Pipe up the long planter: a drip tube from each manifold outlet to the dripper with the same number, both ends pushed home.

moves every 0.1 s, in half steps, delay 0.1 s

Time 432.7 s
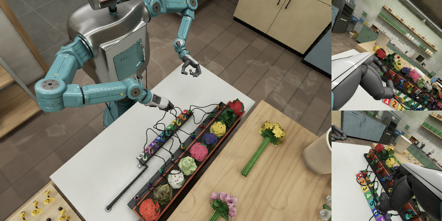C561 R502717378508598517597496476022t517521606i517573607m506543574e407654352 L545729438475520405403500526016t518475606i517431607m506456574e545701556

R407510461514528498500
R411514458514526498500
R419516461514524500500
R438510470510518500500
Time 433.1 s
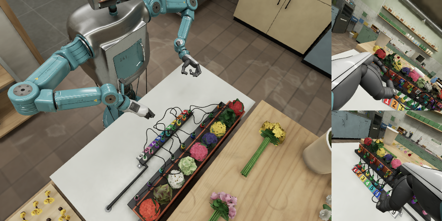C561 R482718370515596525590498456022t517521606i517573607m506543574e382664354 L545729438475520405403500526016t518475606i517431607m506456574e545701556

R457508479506512501500
R478504488502506500500
R493502495
hold
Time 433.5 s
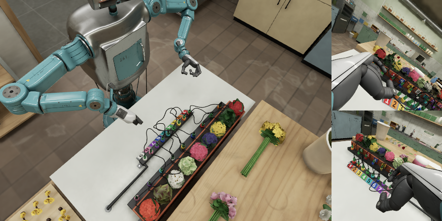C561 R472720365518594529585500447022t517521606i517573607m506543574e370671358 L545729438475520405403500526016t518475606i517431607m506456574e545701556

hold
hold
R511506492501512492500t500503500i500497500
R524512486502524484500t501508500i501492500
R531516485503528482500t500507500i500498500
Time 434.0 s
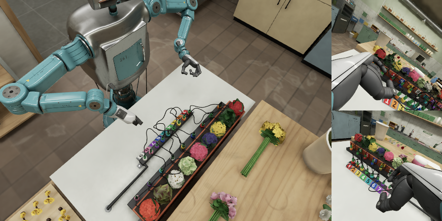C561 R473721365521594528583498444022t517521606i517572607m506543574e370671358 L545729438475520405403500526016t518475606i517431607m506456574e545701556

R531516485503528480500t500506498i501495498m500500498
R530516486503530478500t499500500i500497500m499500500
R528516488503530478500t500499501i500496501
R528516490503530478500t500500501i500497501m500500501
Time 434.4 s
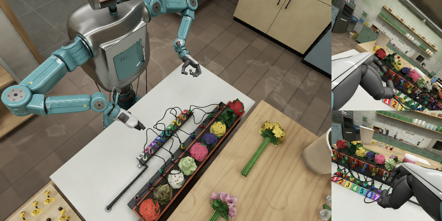C561 R480724361540589524568489428011t517529605i518566606m506543573e373673356 L545729438475520405403500526016t518475606i517431607m506456574e545701556

R526516492501532478500t501503500i500497500
R523518495502532476500t501504500i500499500
R521516497504532476500t501506497i501493497m500500499
R518516499504532476500t500501500i500499500m500501500
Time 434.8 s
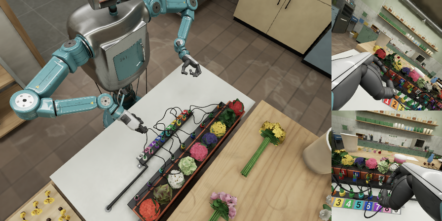C561 R487727359558580515548481414008t517530606i518563608m506543574e379676353 L545729438475520405403500526016t518475606i517431607m506456574e545701556

R518516503503532478500t500501499i500497499m500501500
R516518504503532478500t500507497i501493497m500500498
R513518506502532476500t500500501i500501501m500500501
R511518510502532476500e556552492
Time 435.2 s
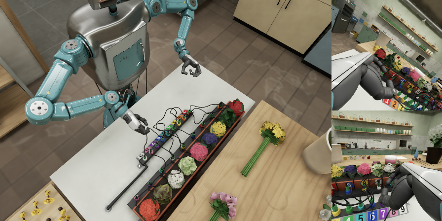C561 R491731359572570501523478405003t518534605i518559606m506544573e389682350 L545729438475520405403500526016t518475606i517431607m506456574e545701556

R508518513503530478500e553562500
R506518515503532478500e547574507
R502518516503532478500e544582517
R499520518503532478500e539586524
